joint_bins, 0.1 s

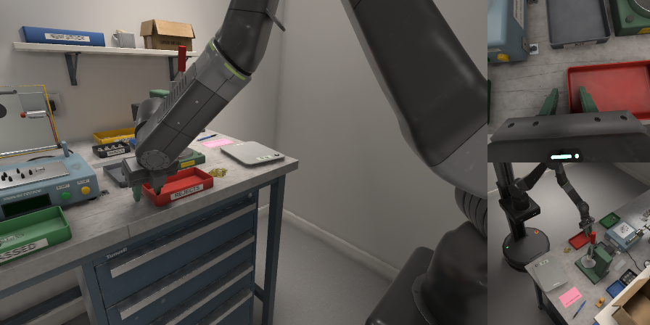R joints -30 51 84 -39 23 63, 669 234 22, 49 0 -87, 0 -100 0, 40. Torso joints 491. Camera 105 428 324, 69 -63 -37, -67 -74 2

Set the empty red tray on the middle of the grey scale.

128 128 128 128 128 128 1 128
